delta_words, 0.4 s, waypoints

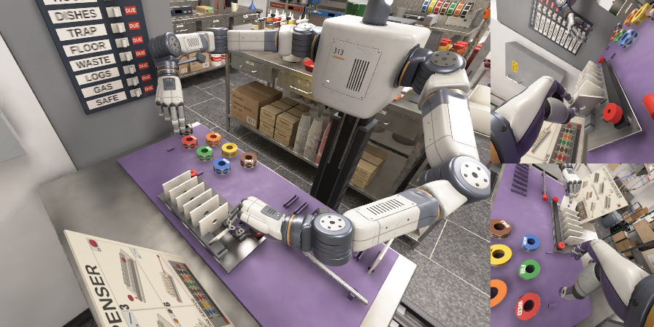R -194 403 666, 0 100 0, 21 0 -98, 72, tips 15 3 124, 23 90 125, 7 90 126, -10 40 66, -21 39 60. L -13 470 324, -66 75 5, 58 56 -59, 0, tips 15 -40 124, 16 -54 125, 6 -45 63, -10 -43 56, -22 -42 51. Base. Camera 568, 2 65 76, 100 -4 0

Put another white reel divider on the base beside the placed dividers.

R right 1 near 1 tipaway 0 close 1t500500500i500500500m500500500r500500499l500500500 L right 1 down 5 near 1t502492498i501508497m500500500r500500500l500500500 B500500500
